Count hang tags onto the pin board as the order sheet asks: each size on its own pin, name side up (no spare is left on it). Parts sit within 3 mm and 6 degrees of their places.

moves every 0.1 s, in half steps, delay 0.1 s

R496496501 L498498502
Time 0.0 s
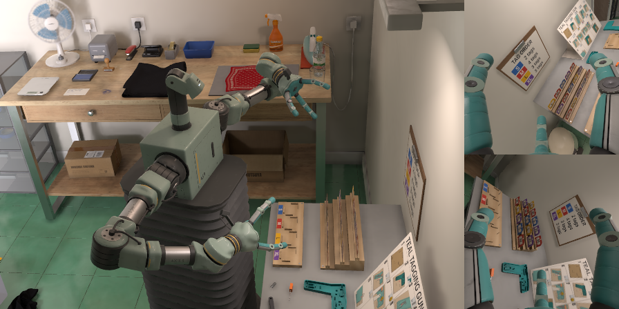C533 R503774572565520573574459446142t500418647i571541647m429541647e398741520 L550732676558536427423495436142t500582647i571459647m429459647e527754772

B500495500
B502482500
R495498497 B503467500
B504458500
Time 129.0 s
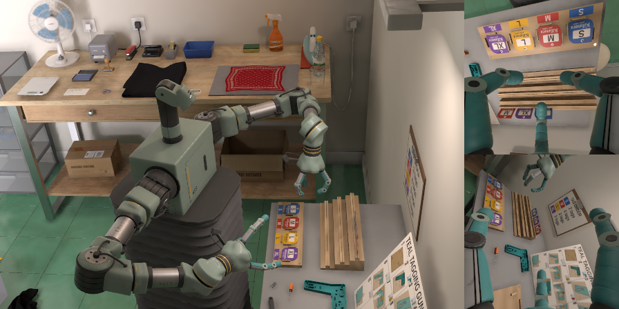C533 R497774553565520574574460446142t500418647i571541647m429541647e392741501 L542798642491599489475508596059t500538640i532481639m467481640e542748718

done
